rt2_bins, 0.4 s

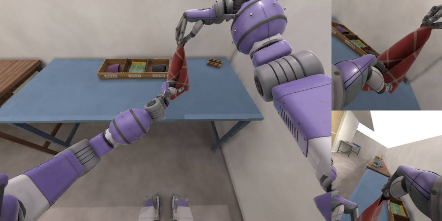R 608 -60 401, -4 48 -88, 19 86 47, 0, tips 11 42 124, 22 48 125, 4 51 127, -12 47 122. L 564 -76 204, 46 -84 -28, -88 -48 0, 16, tips 15 -31 124, 21 -62 125, 4 -62 125, -13 -61 122. Base. Head 0 54. Camera 122 0 600, 59 0 -81, 0 -100 0

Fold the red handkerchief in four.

0 128 128 128 128 128 128 255 128 128 128 128 128 128 128 128 128 128 128 128 130 133 128 128 128 128 243 128 125 128 128 132 128 128 133 128 128 133 128 128 128 128 128 128
